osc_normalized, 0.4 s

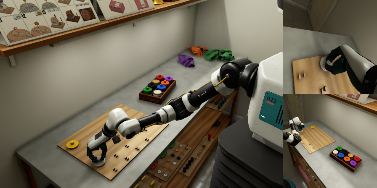R 474 -499 35, 0 0 -100, 90 -44 0, 13, tips 15 31 125, 24 60 125, 6 59 126, -10 41 66, -21 39 60. Base. Camera 752 224 792, -51 -70 -50, -81 59 -1

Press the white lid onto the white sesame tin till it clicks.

[-0.002, -0.002, 0.049, 0.000, 0.000, 0.000, 1.00, 0.011, 0.136, -0.051, -0.006, -0.047, -0.017, -0.006, -0.057, -0.028, 0.000, 0.000, -0.019, 0.005, 0.000, -0.019, 0.000, 0.000, 0.000]
